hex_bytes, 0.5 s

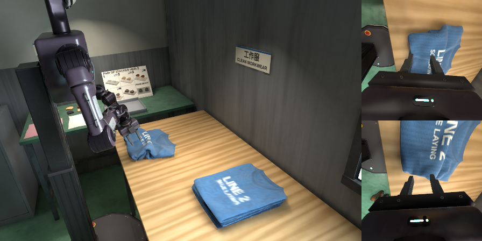R -301 718 1241, 26 96 13, 78 -28 55, 42. L -400 711 1422, 29 95 11, 88 -31 35, 44. Base. Camera 842, -3 44 90, 100 6 0

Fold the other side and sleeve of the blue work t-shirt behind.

724A758D18E6872436A7F8EB9407D28998058619AA800800800
